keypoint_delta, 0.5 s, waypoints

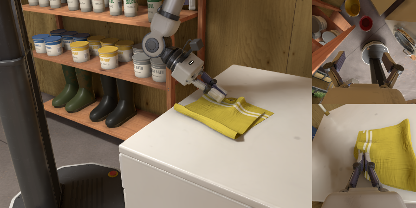R 153 376 799, 73 53 -43, -61 23 -76, 3. L 126 266 1432, 0 100 0, 16 0 -99, 96. Camera 1252, -2 44 90, 100 4 0

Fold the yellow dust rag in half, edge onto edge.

R510502514493510491468499460 L500500500
